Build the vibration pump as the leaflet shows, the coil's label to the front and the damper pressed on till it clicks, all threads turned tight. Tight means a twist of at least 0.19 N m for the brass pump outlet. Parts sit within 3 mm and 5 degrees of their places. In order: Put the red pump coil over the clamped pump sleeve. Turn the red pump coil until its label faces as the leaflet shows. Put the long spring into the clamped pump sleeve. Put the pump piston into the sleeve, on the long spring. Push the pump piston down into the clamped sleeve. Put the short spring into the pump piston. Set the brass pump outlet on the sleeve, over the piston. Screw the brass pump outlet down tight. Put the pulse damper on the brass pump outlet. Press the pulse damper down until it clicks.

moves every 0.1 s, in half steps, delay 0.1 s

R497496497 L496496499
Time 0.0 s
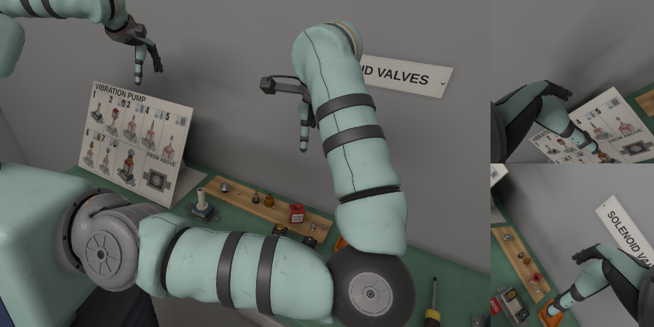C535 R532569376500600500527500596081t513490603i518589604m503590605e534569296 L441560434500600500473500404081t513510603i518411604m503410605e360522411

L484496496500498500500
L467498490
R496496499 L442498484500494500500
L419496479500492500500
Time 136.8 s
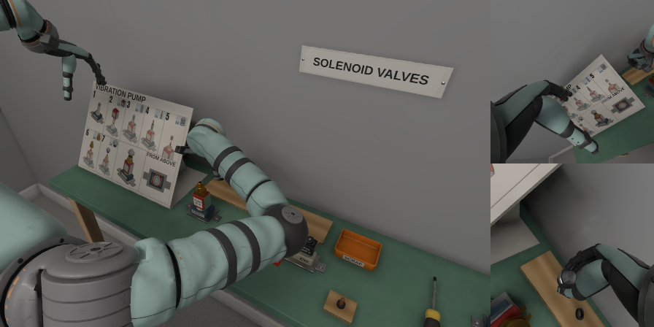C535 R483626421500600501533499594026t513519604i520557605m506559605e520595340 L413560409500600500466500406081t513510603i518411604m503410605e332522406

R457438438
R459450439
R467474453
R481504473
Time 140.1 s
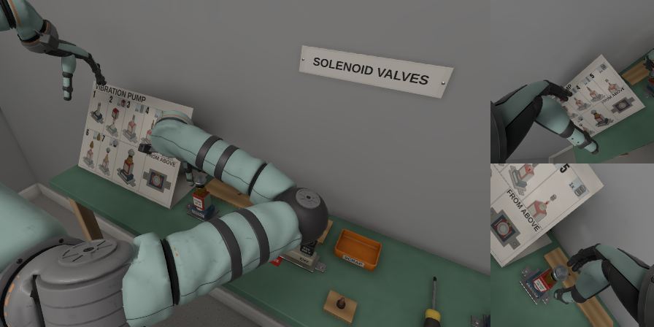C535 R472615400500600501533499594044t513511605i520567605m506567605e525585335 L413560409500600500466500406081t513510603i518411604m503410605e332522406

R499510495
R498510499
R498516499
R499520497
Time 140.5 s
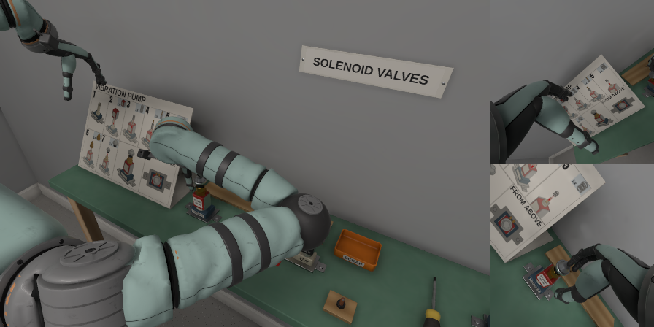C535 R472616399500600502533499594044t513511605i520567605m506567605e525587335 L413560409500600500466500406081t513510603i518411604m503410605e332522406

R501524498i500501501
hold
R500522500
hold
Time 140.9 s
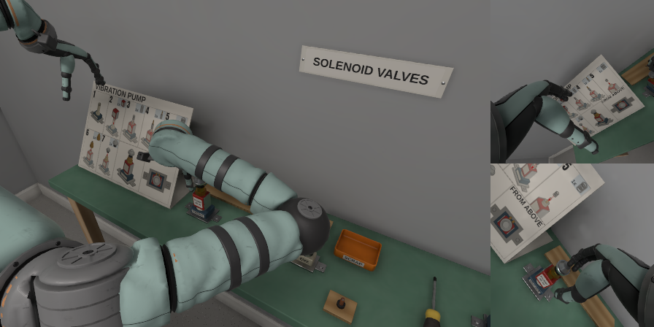C535 R472617399500600504533497594044t513511605i520567605m506567605e525588334 L412560409500600500466500406081t513510603i518411604m503410605e332522406

hold
R501504498i500502501
R499484497
R501460491
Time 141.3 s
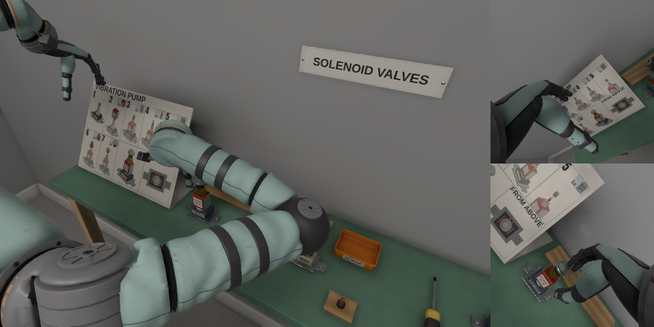C535 R472616398500600502533498594044t513511605i520568605m506567605e525586335 L413560409500600500466500406081t513510603i518411604m503410605e332523406

R501440478
R503438455i500499500
R503444442
R504456449e510462471
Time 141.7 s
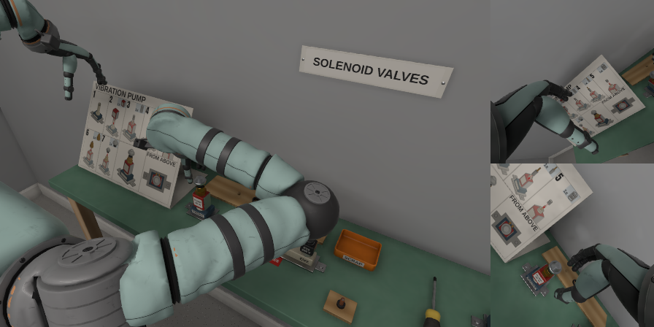C535 R473605392500600501533499594044t513511605i520568606m506567605e528574330 L413560409500600500466500406081t513510603i518411604m503410605e332522406

R504470465498500499500e506478481
R503484483
hold
hold
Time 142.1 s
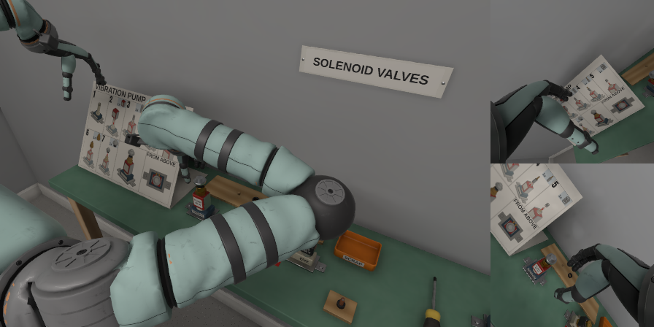C535 R473600386500600500533500594044t513511605i520568606m506567605e529570327 L413560409500600500466500406081t513510603i518411604m503410605e332522406

hold
hold
hold
hold
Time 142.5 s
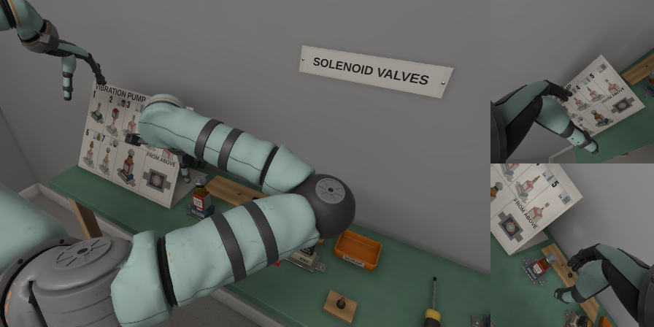C535 R473600386500600500533500594044t513511605i520568606m506567605e529570327 L413560409500600500466500406081t513510603i518411604m503410605e332522406

hold
hold
hold
hold
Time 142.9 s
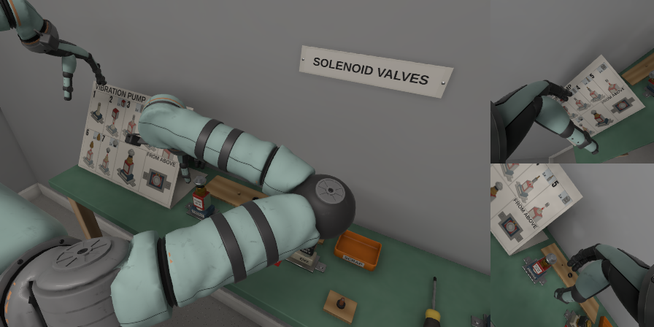C535 R473600386500600500533500594044t513511605i520568606m506567605e529570327 L413560409500600500466500406081t513510603i518411604m503410605e332522406

hold
hold
hold
hold
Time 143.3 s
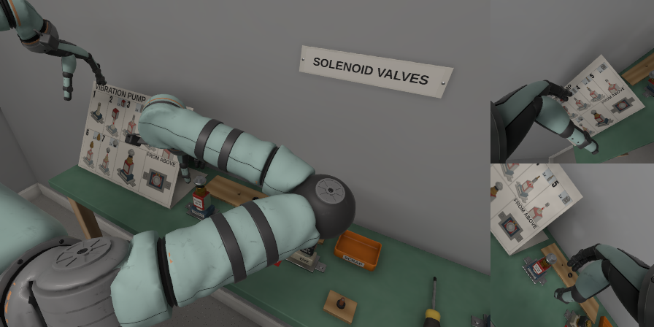C535 R473600386500600500533500594044t513511605i520568606m506567605e529570327 L413560409500600500466500406081t513510603i518411604m503410605e332522406

done
